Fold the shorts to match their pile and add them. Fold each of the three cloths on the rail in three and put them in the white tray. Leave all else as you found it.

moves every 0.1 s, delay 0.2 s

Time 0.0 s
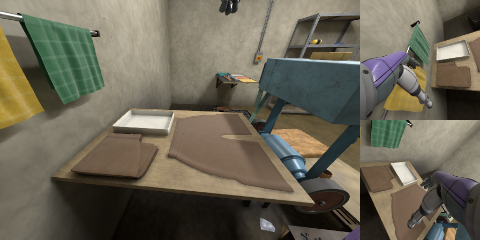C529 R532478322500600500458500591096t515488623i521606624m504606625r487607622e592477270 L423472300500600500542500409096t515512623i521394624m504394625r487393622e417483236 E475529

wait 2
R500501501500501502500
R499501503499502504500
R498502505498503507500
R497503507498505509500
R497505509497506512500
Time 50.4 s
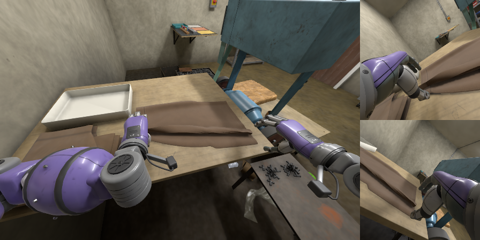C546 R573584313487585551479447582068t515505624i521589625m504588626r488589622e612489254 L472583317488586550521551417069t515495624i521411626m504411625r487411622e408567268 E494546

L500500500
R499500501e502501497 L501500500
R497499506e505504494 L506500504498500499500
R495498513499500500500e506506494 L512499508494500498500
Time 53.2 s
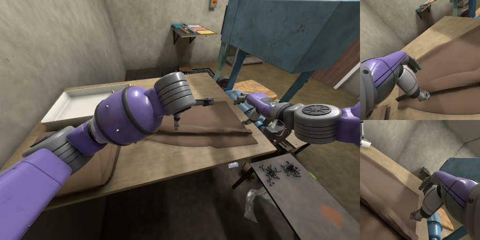C546 R562580339489588546479453586069t515504624i521589625m504589626r488590622e623513254 L496582332498600509524509403070t515496624i521411626m504411625r487410622e434563285 E494546

Re505524492
Re504519494
Re502515495 Le500501500
hold
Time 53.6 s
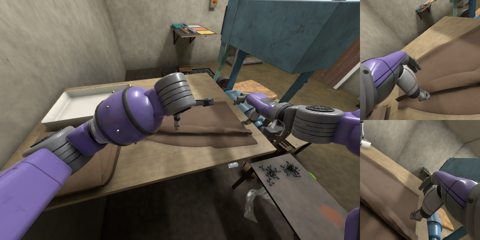C546 R562581339489588545479453586069t515504624i521589625m504589626r488590622e626524249 L496582332498600509524509403070t515496624i521411626m504411625r487410622e434563285 E494546

Re501508497 Le500499500
hold
Re501507497 Le501500500
hold
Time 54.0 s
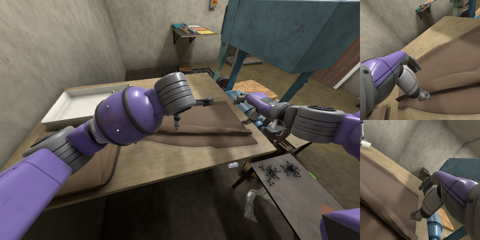C546 R562581339489588545479453586069t515504624i521589625m504589626r488590622e626529248 L496582332498600509524509403070t515496624i521411626m504411625r487410622e435563285 E494546

hold
Re500505499 Le500499500
hold
hold
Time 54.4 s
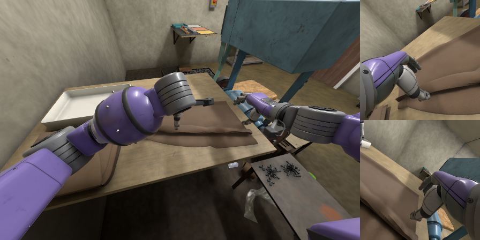C546 R562580339489588546479453586069t515504624i521589625m504589626r488590622e627531247 L496582332498600509524509403070t515496624i521411626m504411625r487410622e435564285 E494546

hold
hold
hold
R499500499497500499500 L503500500499500500500
R498500497494500499500 L507500501497500499500
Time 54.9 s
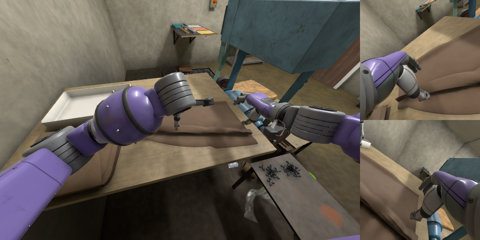C546 R562580339489588546479453586069t515504624i521589625m504589626r488590622e627532247 L496582332498600509524509403070t515496624i521411626m504411625r487410622e434563285 E494546

R497499495490500498500 L510500502495500499500
R497500494487500497500 L512500502494500499500e510492506
R496500494486500496500 L513501501494500498500e509490507
R496501494485500496500e495491515 L513502502493500498500e509491506
